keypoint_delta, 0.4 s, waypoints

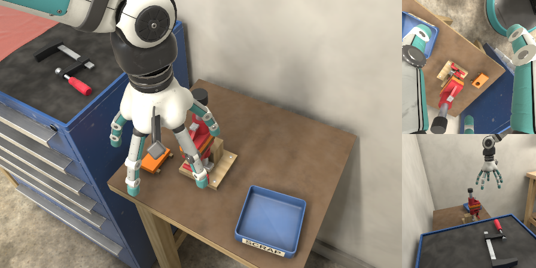R -81 450 355, 0 100 0, -67 0 74, 158, tips 0 -90 147, 85 -28 147, 53 73 147, -53 73 147, -85 -28 147. Base. Camera 1504, -4 76 65, 100 5 0

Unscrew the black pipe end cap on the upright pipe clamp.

R500512500499500500499500500 B500500500
